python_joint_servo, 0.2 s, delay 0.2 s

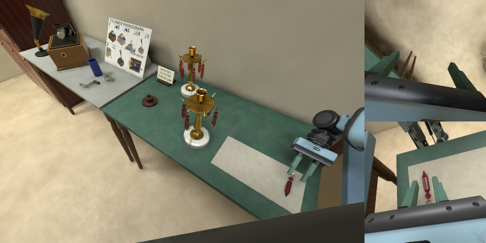R joints 101 70 -113 77 133 -91 40, 331 -439 64, -53 57 -63, 73 69 1, 31. L joints 137 78 -94 113 -78 105 -144, 399 420 328, 0 0 -100, 0 100 0, 110. Torso joints 437. Base. Camera 175 -12 587, 66 -10 -75, -15 -99 0
right.servo_j([1.755, 1.226, -1.979, 1.346, 2.314, -1.584, 0.702])
right.gripper.move(0.031)
left.servo_j([2.383, 1.364, -1.642, 1.973, -1.360, 1.838, -2.505])
left.gripper.move(0.110)
torso.move(0.437)
base.move(0.000, 0.000, 0.000)

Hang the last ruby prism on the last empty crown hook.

right.servo_j([1.709, 1.196, -1.980, 1.309, 2.318, -1.566, 0.669])
